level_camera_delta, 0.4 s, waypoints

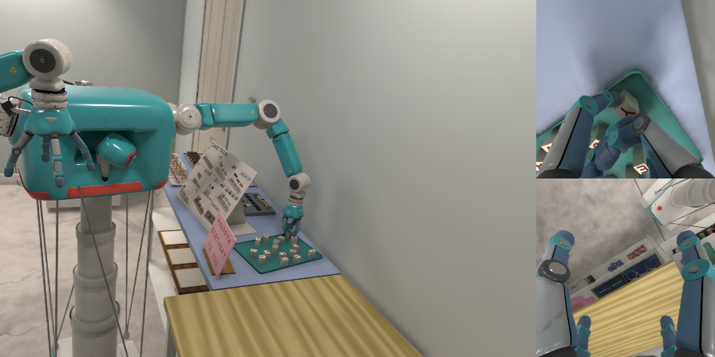R -388 317 763, 0 100 0, 81 0 58, 126, tips 0 -73 123, 72 0 123, 0 72 123, -72 0 123. L 199 729 1445, 0 100 0, 73 0 68, 0, tips 0 -24 80, 15 0 124, 0 5 96, -15 0 124. Base. Camera 759, 5 34 94, 99 -15 0

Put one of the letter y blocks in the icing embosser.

R500500500 L500480500t500500505i487500493m500507489r513500494 B500500500
